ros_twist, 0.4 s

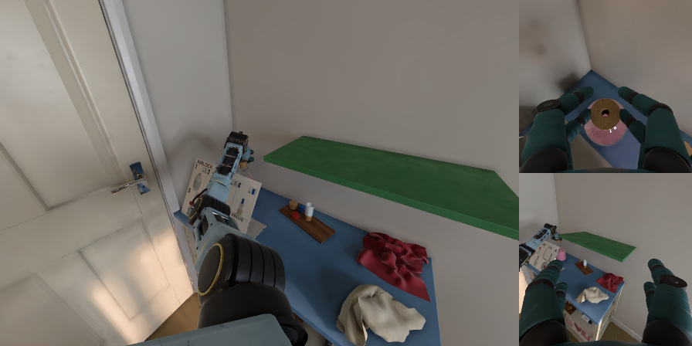R 373 -101 525, 30 95 -11, 95 -28 16, 112, tips 19 -66 131, 19 66 131, -19 66 131, -19 -66 131. L 139 909 271, 14 75 -64, 98 -18 0, 32, tips 19 24 131, 19 -24 131, -19 -26 132, -19 26 132. Base. Head 79 28. Camera 69 92 623, 17 87 -47, 98 -19 0

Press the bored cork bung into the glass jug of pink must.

right_twist: {linear: {x: 0.000, y: 0.000, z: 0.000}, angular: {x: 0.00, y: 0.00, z: 0.00}}
right_gripper: {position: 0.112}
right_thumb: {thumb_x: 0.000, thumb_y: 0.000, thumb_z: 0.000}
right_index: {index_x: 0.000, index_y: 0.000, index_z: 0.000}
right_middle: {middle_x: 0.000, middle_y: 0.000, middle_z: 0.000}
right_ring: {ring_x: 0.000, ring_y: 0.000, ring_z: 0.000}
left_twist: {linear: {x: 0.003, y: 0.008, z: -0.021}, angular: {x: 0.00, y: 0.00, z: 0.00}}
left_gripper: {position: 0.032}
left_thumb: {thumb_x: 0.000, thumb_y: 0.000, thumb_z: 0.000}
left_index: {index_x: 0.000, index_y: 0.000, index_z: 0.000}
left_middle: {middle_x: 0.000, middle_y: 0.003, middle_z: -0.003}
left_ring: {ring_x: 0.000, ring_y: -0.005, ring_z: -0.002}
cmd_vel: {linear: {x: 0.000, y: 0.000}, angular: {z: 0.000}}
head: {pan: 0.00, tilt: 0.00}
